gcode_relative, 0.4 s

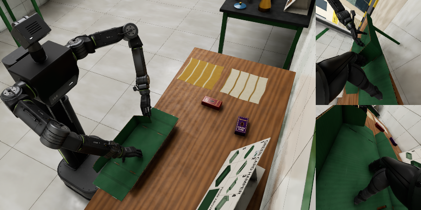R 526 -28 815, 0 -1 -100, 50 86 -1, 81, tips 13 -10 103, 17 89 104, 3 89 105, -10 90 102, -23 87 86. L 453 265 848, 36 0 -93, -30 95 -12, 81, tips 12 11 103, 18 -89 104, 3 -89 106, -10 -90 102, -23 -86 87. Base. Camera 1102 -529 2075, -38 54 -75, 85 52 -7

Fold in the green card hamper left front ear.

T2 G91 G1 X11.7 Y-30.7 Z5.2 A1.5 B0.0 C-4.2 S80.6
T2 M100 (middle) 0.3 -0.9 -0.3
